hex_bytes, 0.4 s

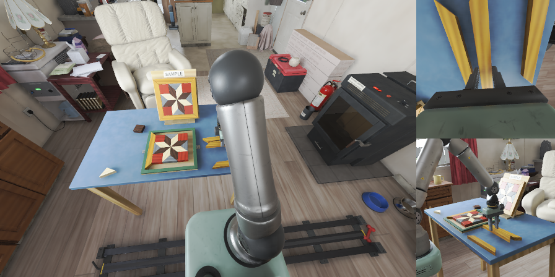R 78 638 484, 0 100 0, 10 0 -100, 29. Base. Camera 689, 0 78 62, 100 0 0

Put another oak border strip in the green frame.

3C29606D0800800800CFE800800800
